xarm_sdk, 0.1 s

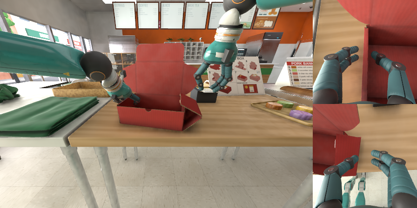R 577 -189 142, 31 0 -95, -2 -100 -1, 29, tips 0 -24 145, 12 23 147, -12 23 146. L 651 121 53, 71 -13 -70, -21 -98 -3, 29, tips 0 24 145, 12 -23 146, -12 -22 147. Base. Head 0 22. Camera 201 0 227, 93 0 -38, 0 -100 0
right.set_servo_cartesian([577.0, -189.2, 142.1, -179.4, -17.8, -1.1])
right.set_gripper_position(198)
right.move_thumb(0.0, -23.8, 145.5)
right.move_index(11.5, 22.6, 146.7)
right.move_middle(-11.5, 22.8, 146.4)
left.set_servo_cartesian([650.8, 121.3, 52.8, -177.5, -45.9, -14.1])
left.set_gripper_position(195)
left.move_thumb(0.0, 23.6, 145.2)
left.move_index(11.5, -22.6, 146.5)
left.move_middle(-11.5, -22.3, 146.6)
base.move(0.0, 0.0, 0.0)
head.move(0.0, 22.1)

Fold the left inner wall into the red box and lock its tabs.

right.set_servo_cartesian([577.1, -189.3, 141.4, -179.4, -17.8, -1.2])
right.set_gripper_position(199)
right.move_thumb(0.0, -23.5, 145.6)
right.move_index(11.5, 23.1, 146.6)
right.move_middle(-11.5, 22.9, 146.4)
left.set_servo_cartesian([654.0, 121.3, 35.0, -177.0, -47.5, -14.3])
left.move_thumb(0.0, 22.8, 145.3)
left.move_index(11.5, -22.5, 146.5)
left.move_middle(-11.5, -22.6, 146.9)
base.move(-0.1, 0.0, 0.0)
head.move(0.0, 22.2)
